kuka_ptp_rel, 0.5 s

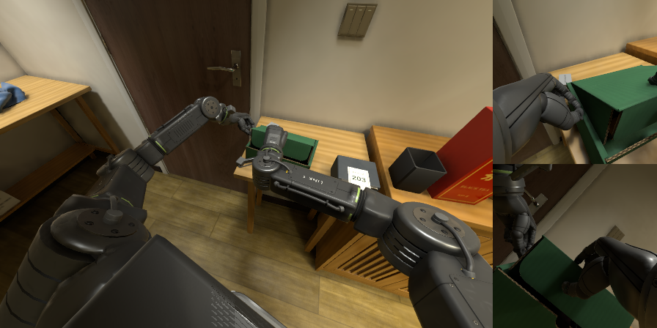R joints 75 -9 -96 81 -10 -73 95, 563 227 128, 70 22 -68, 65 21 73, 18, tips 12 18 104, 13 60 105, 6 36 59, -9 34 52, -18 34 47. L joints 37 55 -25 84 85 -55 23, 601 325 82, 6 -63 -77, -100 -10 0, 0, tips 14 -34 100, 14 -46 102, 6 -37 57, -8 -34 52, -17 -33 47. Torso joints 638. Base. Camera 119 45 508, 57 37 -73, 54 -84 0

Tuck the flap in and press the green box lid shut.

R: PTP_REL {A1 -2.38, A2 1.19, A3 -0.54, A4 0.73, A5 -4.47, A6 1.49, A7 0.98}
R: GRIP(2.6)
R: SET_thumb({thumb_x 1.2, thumb_y -0.3, thumb_z 0.7})
R: SET_ring({ring_x 0.2, ring_y -0.3, ring_z -0.6})
R: SET_little({little_x -0.3, little_y -0.2, little_z -1.7})
L: PTP_REL {A1 0.08, A2 -0.09, A3 -0.05, A4 -0.12, A5 -0.05, A6 -0.03, A7 -0.03}
L: GRIP(14.1)
L: SET_thumb({thumb_x -0.8, thumb_y 6.9, thumb_z 1.0})
L: SET_index({index_x -0.2, index_y -6.1, index_z 1.5})
L: SET_middle({middle_x 0.1, middle_y -0.1, middle_z 0.8})
L: SET_ring({ring_x 0.2, ring_y -0.9, ring_z -0.1})
L: SET_little({little_x -0.9, little_y -0.3, little_z 0.0})
